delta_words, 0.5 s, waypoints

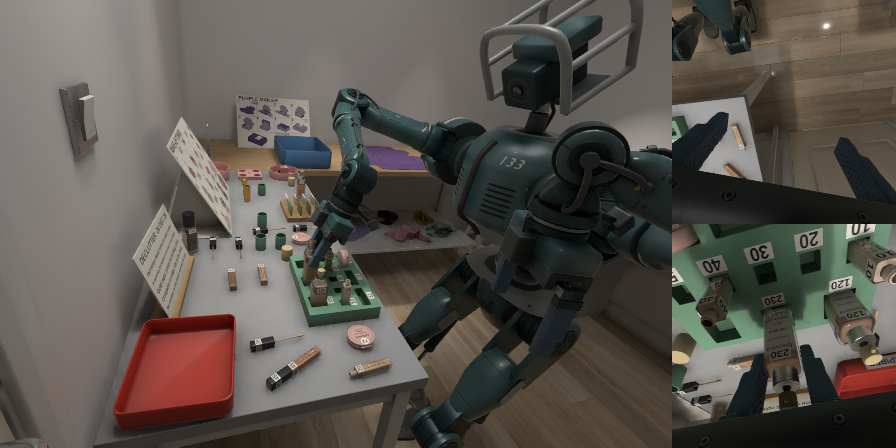R -11 406 661, -40 91 -13, 30 0 -95, 34. L 268 268 349, 0 100 0, -5 0 -100, 110. Base. Camera 1305, 5 43 90, 99 -11 0

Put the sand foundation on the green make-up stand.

R down 12 near 1 close 6 L tipaway 0 B500499500
